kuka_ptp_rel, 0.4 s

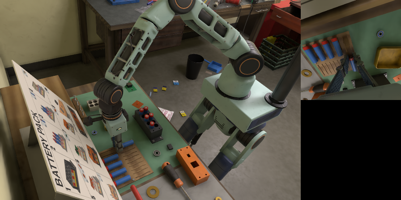R joints 30 52 36 93 -35 54 -159, 532 -48 30, -12 1 -99, -2 -100 -1, 17. Torso joints 372. Base. Camera 790 469 795, -44 -60 -67, -85 51 11

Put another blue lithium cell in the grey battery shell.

PTP_REL {A1 0.55, A2 -3.60, A3 1.20, A4 0.95, A5 1.06, A6 2.10, A7 0.02}
GRIP(9.1)
